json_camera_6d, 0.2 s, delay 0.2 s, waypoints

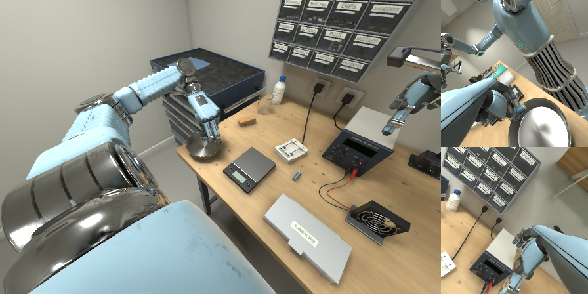R 415 -73 348, 0 67 75, 73 -51 46, 108, tips 16 23 126, 25 155 127, 7 155 127, -11 156 122, -28 156 103. L -48 -44 571, 1 67 74, -58 -60 55, 9, tips 16 -78 126, 25 -103 127, 7 -104 127, -10 -65 58, -22 -63 51. Camera 485, 0 -66 -75
{"right": {"position": [0.415, -0.073, 0.348], "rotation": [-0.683, -0.546, 0.485, 0.730, -0.509, 0.455], "gripper": 0.108, "thumb": [0.016, 0.023, 0.126], "index": [0.025, 0.155, 0.127], "middle": [0.007, 0.155, 0.127], "ring": [-0.011, 0.156, 0.122], "little": [-0.028, 0.156, 0.103]}, "left": {"position": [-0.048, -0.044, 0.571], "rotation": [-0.814, 0.437, -0.383, -0.581, -0.598, 0.552], "gripper": 0.009, "thumb": [0.016, -0.078, 0.126], "index": [0.025, -0.103, 0.127], "middle": [0.007, -0.104, 0.127], "ring": [-0.010, -0.065, 0.058], "little": [-0.022, -0.063, 0.051]}}

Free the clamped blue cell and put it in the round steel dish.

{"right": {"position": [0.415, -0.073, 0.348], "rotation": [-0.682, -0.546, 0.486, 0.731, -0.509, 0.454], "gripper": 0.108, "thumb": [0.016, 0.023, 0.126], "index": [0.025, 0.155, 0.127], "middle": [0.007, 0.155, 0.127], "ring": [-0.011, 0.156, 0.122], "little": [-0.028, 0.156, 0.103]}, "left": {"position": [-0.068, -0.024, 0.595], "rotation": [-0.817, 0.430, -0.384, -0.577, -0.606, 0.548], "gripper": 0.000, "thumb": [0.017, -0.086, 0.123], "index": [0.024, -0.098, 0.125], "middle": [0.007, -0.099, 0.125], "ring": [-0.011, -0.065, 0.058], "little": [-0.021, -0.063, 0.051]}}
